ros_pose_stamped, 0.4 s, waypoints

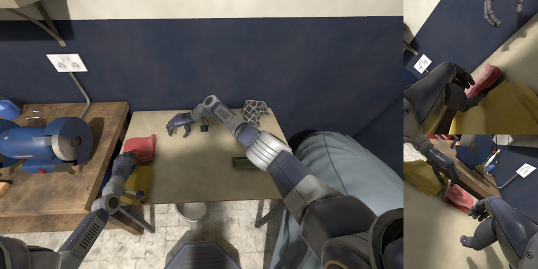R 617 85 904, 1 26 -96, 7 96 26, 50, tips 15 14 124, 21 79 125, 4 79 125, -12 80 122, -28 82 109. L 516 295 836, 65 4 -76, -75 13 -64, 26, tips 15 -27 124, 21 -67 125, 4 -67 125, -12 -68 122, -28 -70 109. Base. Head -3 50. Camera 111 -3 1504, 64 -4 -77, -5 -100 0
right_pose: {position: {x: 0.6174, y: 0.0847, z: 0.9035}, orientation: {x: 0.037, y: 0.990, z: 0.133, w: 0.002}}
right_gripper: {position: 0.0500}
right_thumb: {thumb_x: 0.0150, thumb_y: 0.0143, thumb_z: 0.1242}
right_index: {index_x: 0.0210, index_y: 0.0793, index_z: 0.1253}
right_middle: {middle_x: 0.0040, middle_y: 0.0794, middle_z: 0.1248}
right_ring: {ring_x: -0.0122, ring_y: 0.0801, ring_z: 0.1216}
right_little: {little_x: -0.0276, little_y: 0.0820, little_z: 0.1091}
left_pose: {position: {x: 0.5163, y: 0.2951, z: 0.8359}, orientation: {x: -0.624, y: 0.699, z: -0.216, w: 0.275}}
left_gripper: {position: 0.0258}
left_thumb: {thumb_x: 0.0153, thumb_y: -0.0265, thumb_z: 0.1243}
left_index: {index_x: 0.0209, index_y: -0.0674, index_z: 0.1252}
left_middle: {middle_x: 0.0040, middle_y: -0.0672, middle_z: 0.1251}
left_ring: {ring_x: -0.0123, ring_y: -0.0677, ring_z: 0.1219}
left_little: {little_x: -0.0278, little_y: -0.0696, little_z: 0.1092}
base: {forward: 0.0000, left: 0.0000, turn_left: 0.000}
head: {pan: -0.054, tilt: 0.872}

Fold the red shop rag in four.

right_pose: {position: {x: 0.6177, y: 0.0845, z: 0.9037}, orientation: {x: 0.037, y: 0.990, z: 0.132, w: 0.002}}
right_index: {index_x: 0.0210, index_y: 0.0794, index_z: 0.1253}
right_ring: {ring_x: -0.0122, ring_y: 0.0794, ring_z: 0.1216}
right_little: {little_x: -0.0276, little_y: 0.0821, little_z: 0.1091}
left_pose: {position: {x: 0.4976, y: 0.2969, z: 0.8979}, orientation: {x: -0.642, y: 0.735, z: -0.162, w: 0.144}}
left_gripper: {position: 0.0262}
left_thumb: {thumb_x: 0.0153, thumb_y: -0.0267, thumb_z: 0.1243}
left_index: {index_x: 0.0208, index_y: -0.0671, index_z: 0.1249}
left_middle: {middle_x: 0.0040, middle_y: -0.0671, middle_z: 0.1251}
left_ring: {ring_x: -0.0120, ring_y: -0.0676, ring_z: 0.1219}
left_little: {little_x: -0.0278, little_y: -0.0697, little_z: 0.1091}
base: {forward: -0.0001, left: 0.0002, turn_left: 0.000}
